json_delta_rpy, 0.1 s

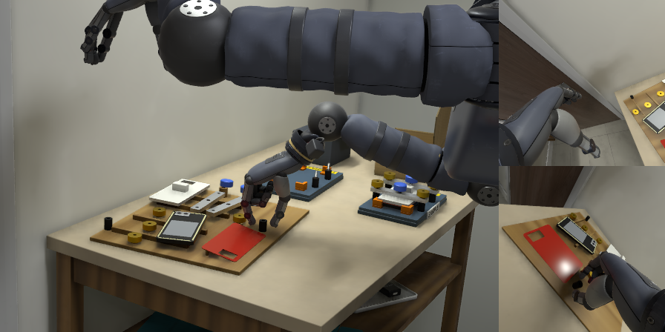R 464 -274 32, 0 0 -100, 98 21 0, 14, tips 15 26 124, 15 67 125, 7 43 74, -10 40 66, -21 39 60. L 611 -4 358, 0 0 -100, -100 0 0, 96, tips 15 12 123, 21 -106 124, 4 -106 125, -13 -107 122, -28 -104 102. Base. Camera 72 1142 578, 28 -92 -29, -95 -30 6

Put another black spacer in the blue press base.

{}
